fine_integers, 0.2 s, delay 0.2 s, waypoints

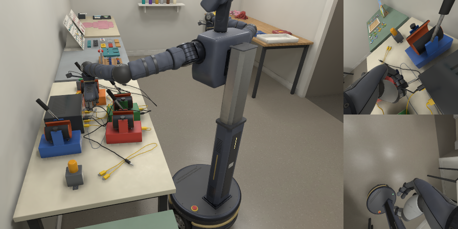R 442 -372 1132, -24 63 -74, -14 -77 -62, 28, tips 15 25 124, 24 68 126, 6 68 125, -10 40 66, -22 39 60. L 422 610 967, 18 -9 -98, 88 -43 21, 10, tips 15 -35 124, 23 -60 125, 6 -59 125, -10 -43 56, -22 -42 51. Base. Camera -824 1115 1711, 63 -57 -52, -66 -75 4
44181,-37216,113215,-24326,659,3566,2774,1508,2547,12436,2364,6837,12562,598,6806,12513,-963,4036,6636,-2152,3937,6008,42238,61033,96713,25078,15725,1583,993,1504,-3487,12426,2316,-6045,12512,632,-5915,12508,-991,-4287,5593,-2193,-4173,5085,0,0,0

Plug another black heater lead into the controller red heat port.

44140,-37227,113203,-24321,657,3567,2771,1495,2486,12470,2372,6779,12567,596,6848,12463,-964,4039,6664,-2139,3938,6016,44589,57318,94995,25060,15754,1638,0,1804,-5699,11542,2158,-4953,12137,575,-4825,12020,-998,-4297,5563,-2125,-4095,5180,2,0,-4
